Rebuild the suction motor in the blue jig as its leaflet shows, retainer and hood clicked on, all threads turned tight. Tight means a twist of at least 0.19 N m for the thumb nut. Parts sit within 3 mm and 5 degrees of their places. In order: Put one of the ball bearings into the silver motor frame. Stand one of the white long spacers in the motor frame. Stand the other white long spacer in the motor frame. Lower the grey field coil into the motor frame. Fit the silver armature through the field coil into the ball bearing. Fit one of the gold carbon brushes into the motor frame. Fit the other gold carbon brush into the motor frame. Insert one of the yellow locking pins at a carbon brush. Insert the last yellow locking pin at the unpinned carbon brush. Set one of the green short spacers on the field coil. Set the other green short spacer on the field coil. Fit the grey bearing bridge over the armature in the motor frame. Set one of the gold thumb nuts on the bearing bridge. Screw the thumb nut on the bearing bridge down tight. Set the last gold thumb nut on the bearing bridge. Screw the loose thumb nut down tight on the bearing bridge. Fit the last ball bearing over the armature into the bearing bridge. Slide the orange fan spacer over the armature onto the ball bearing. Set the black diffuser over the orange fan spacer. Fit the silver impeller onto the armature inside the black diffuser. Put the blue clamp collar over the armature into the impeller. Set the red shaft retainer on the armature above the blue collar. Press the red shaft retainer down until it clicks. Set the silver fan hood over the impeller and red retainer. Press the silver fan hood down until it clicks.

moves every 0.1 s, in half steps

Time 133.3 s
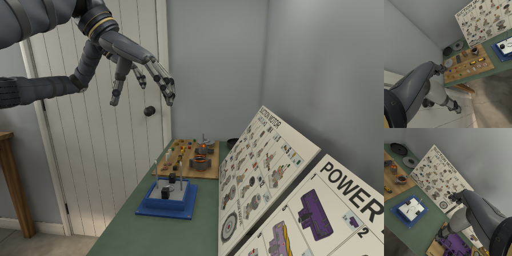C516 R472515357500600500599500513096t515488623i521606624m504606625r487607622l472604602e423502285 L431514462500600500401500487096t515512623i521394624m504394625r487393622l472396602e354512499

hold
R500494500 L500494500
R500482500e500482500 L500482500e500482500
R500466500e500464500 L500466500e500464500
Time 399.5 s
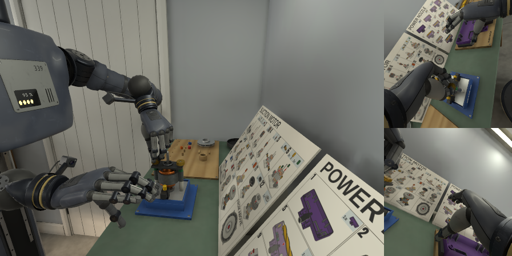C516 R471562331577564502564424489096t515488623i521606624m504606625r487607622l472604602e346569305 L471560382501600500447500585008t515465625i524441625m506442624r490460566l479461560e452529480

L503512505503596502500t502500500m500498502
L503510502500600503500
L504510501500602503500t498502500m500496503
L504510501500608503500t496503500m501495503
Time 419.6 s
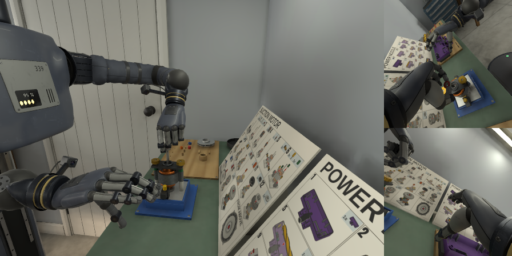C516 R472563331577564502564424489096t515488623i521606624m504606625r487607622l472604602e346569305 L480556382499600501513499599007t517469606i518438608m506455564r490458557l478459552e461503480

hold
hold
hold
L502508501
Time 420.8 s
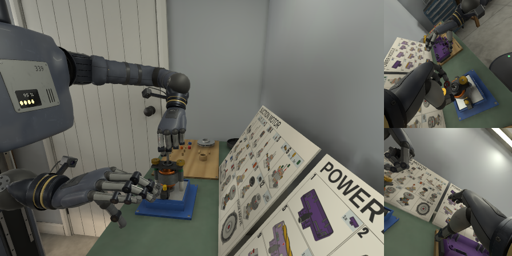C516 R472563331577564502564424489096t515488623i521606624m504606625r487607622l472604602e346569305 L481558381500600499514501599007t518469606i519438607m506455564r490458557l478459552e461505479

L499536502
L499538502
L500526500
L500514500
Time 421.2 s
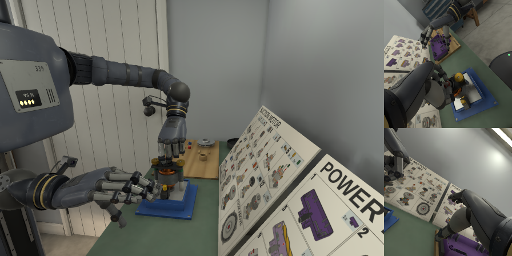C516 R472563331577564502564424489096t515488623i521606624m504606625r487607622l472604602e346569305 L481565381499600499514501599007t518469606i519438607m506455564r490458557l478459552e461507479

hold
hold
hold
Li500502499
Lt500499500i500501500
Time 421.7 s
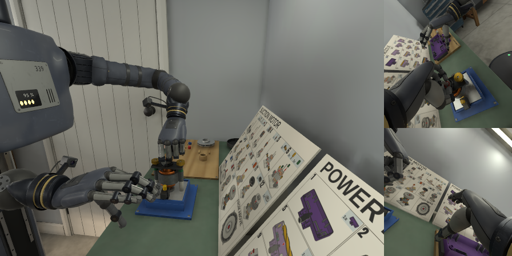C516 R472563331577564502564424489096t515488623i521606624m504606625r487607622l472604602e346569305 L481565381500600499514501599007t518469606i518438607m506455564r490458557l478459552e461508479

Lt500502500i500499500
L500496500t500504501i500497500
L500480500t500505500i500496500
L499464502i500496500
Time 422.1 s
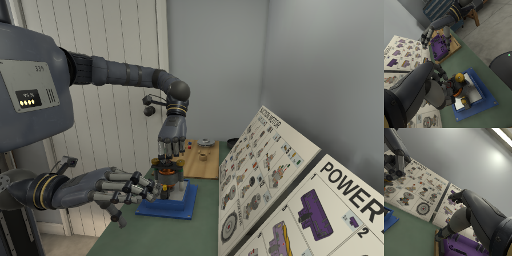C516 R472563331577564502564424489096t515488623i521606624m504606625r487607622l472604602e346569305 L481563381500600499514501599014t518474607i518434608m506455564r490458557l478459552e461507479

L498456509m500500501r500500501l500500501
L500460520t499500500i499499500m500501505r500502503l500501504
L501468547i499499500m500501507r500503504l500501503
L503478571m500501507r500503504l500500503e456482549
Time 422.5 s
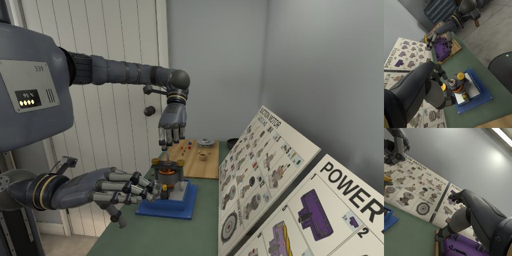C516 R472563331577564502564424489096t515488623i521606624m504606625r487607622l472604602e346569305 L481555388500600499514501599015t517474607i518432607m506457570r490460561l478460555e458504483

L503486587m500500505r500501503l500500502
L503490587
L501494570r500500502l500500502
L501496547m500500501r500500502
